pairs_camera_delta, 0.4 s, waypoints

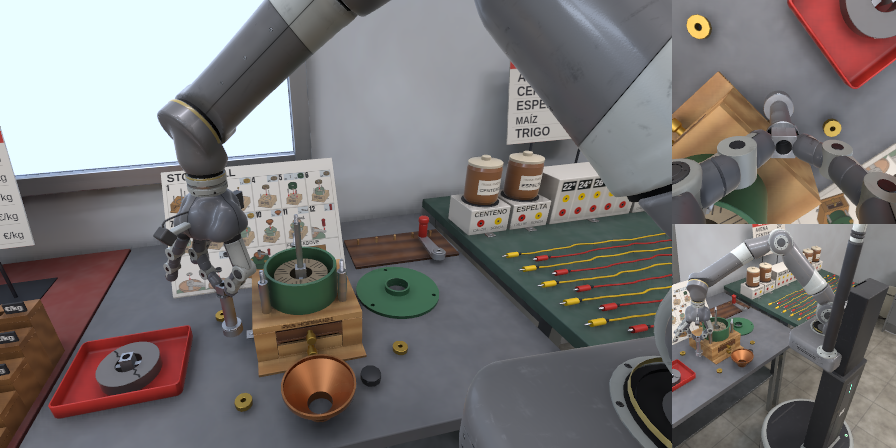R -201 102 653, -2 88 47, -86 -25 44, 13, tips 0 -20 174, 30 99 175, 0 16 176, -30 104 173. Base. Camera 533, -3 -90 -44

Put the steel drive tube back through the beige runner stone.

position x=+20 y=-98 z=-36 rotation rx=-0.3 ry=-5.6 rz=-2.9 grip=-13 thumb thumb_x=+0 thumb_y=+29 thumb_z=-15 index index_x=+0 index_y=-5 index_z=+2 middle middle_x=+0 middle_y=-44 middle_z=-27 ring ring_x=+0 ring_y=+4 ring_z=-2 | base forward=+0 left=+0 turn_left=+0.0
